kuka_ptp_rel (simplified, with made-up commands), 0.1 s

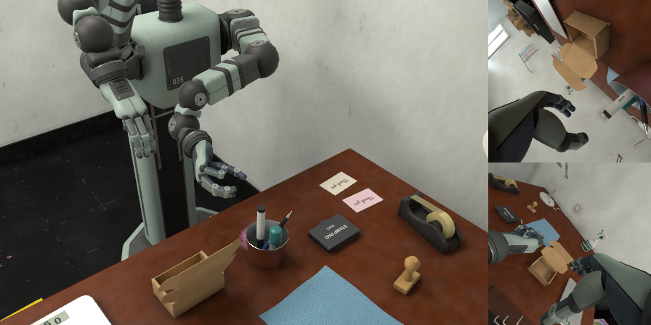R joints 165 -16 -49 110 -51 -25 0, 466 -315 293, 0 0 -100, 100 0 0, 81, tips 13 -10 103, 18 89 104, 3 90 105, -11 90 102. L joints 98 -20 84 70 56 72 -112, 581 -170 184, 86 49 -15, -49 87 -2, 39, tips 12 -13 104, 20 -65 105, 5 -65 105, -8 -34 55. Torso joints 696. Camera 1199 -613 802, -64 48 -60, 60 80 0

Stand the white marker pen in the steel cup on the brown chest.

R: PTP_REL {A1 0.04, A2 -0.01, A3 0.02, A4 -0.10, A5 -0.02, A6 -0.10, A7 0.09}
L: PTP_REL {A1 -0.26, A2 -0.28, A3 1.90, A4 0.14, A5 1.34, A6 0.93, A7 -0.47}
L: GRIP(39.5)
